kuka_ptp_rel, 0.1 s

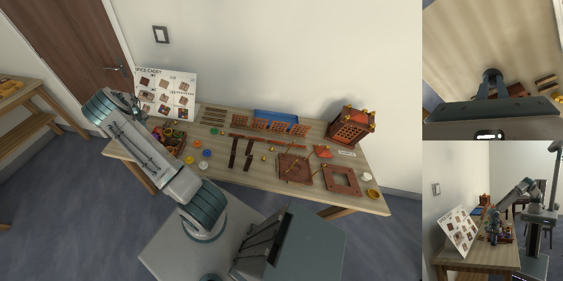R joints 0 61 -30 74 33 54 -36, 662 -181 42, 0 0 -100, 0 -100 0, 16. Torso joints 559. Base. Head -55 52. Camera -33 89 743, 36 -50 -79, -82 -58 0

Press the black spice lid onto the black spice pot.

PTP_REL {A1 -0.09, A2 -2.30, A3 -0.49, A4 0.89, A5 -0.97, A6 1.32, A7 -0.04}
GRIP(0.3)
